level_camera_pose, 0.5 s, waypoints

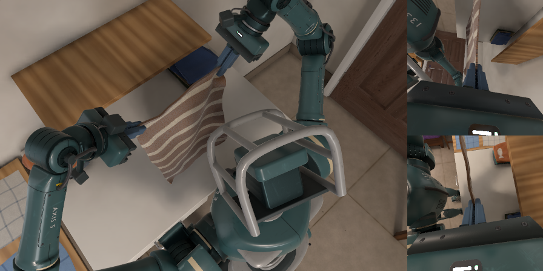R 43 580 456, -48 83 -28, -67 -14 73, 3. L -140 581 296, 46 70 55, -67 -13 73, 3. Base. Camera 1891, 1 90 43, 100 -1 0
R511645364452583472433486573003 L465645324546570555433487573003 B500500500

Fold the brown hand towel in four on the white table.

R511638364452583472433486573000 L465639324546570555433487573000
